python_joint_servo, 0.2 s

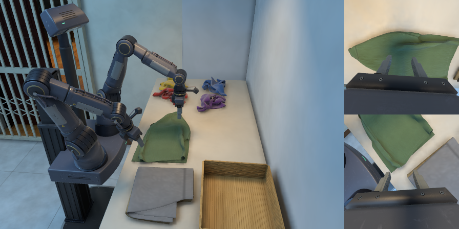R joints 20 -12 31 136 8 43 -53, 295 -128 160, 21 36 -91, 83 -55 -2, 58. L joints -38 31 -39 95 1 60 2, 471 179 136, 0 -3 -100, 0 -100 3, 52. Torso joints 434. Base. Camera 595 -1193 973, -10 85 -52, 99 11 -1
right.servo_j([0.355, -0.217, 0.534, 2.374, 0.139, 0.743, -0.928])
right.gripper.move(0.058)
left.servo_j([-0.658, 0.544, -0.686, 1.664, 0.015, 1.053, 0.040])
left.gripper.move(0.052)
torso.move(0.434)
base.move(0.000, 0.000, 0.000)

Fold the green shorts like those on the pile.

right.servo_j([0.395, -0.204, 0.574, 2.379, 0.058, 0.734, -0.813])
right.gripper.move(0.059)
left.servo_j([-0.730, 0.603, -0.655, 1.591, 0.033, 1.103, 0.145])
